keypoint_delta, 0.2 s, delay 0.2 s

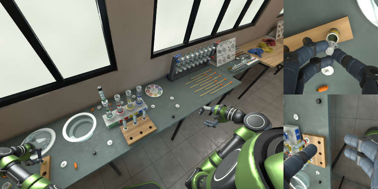R 359 583 352, -24 91 34, 52 41 -75, 41, tips 0 -29 145, 12 28 147, -12 28 147. L -657 826 197, 0 100 -9, -1 9 100, 0, tips 0 10 145, 12 -12 148, -12 -2 144. Base. Camera 1692, 0 74 67, 100 0 0

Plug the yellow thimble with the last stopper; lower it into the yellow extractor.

R500500500498499504503502497t500499500i500500500m500500500 L500507500499499496499500505t500493497i500512495m500500500 B500500500
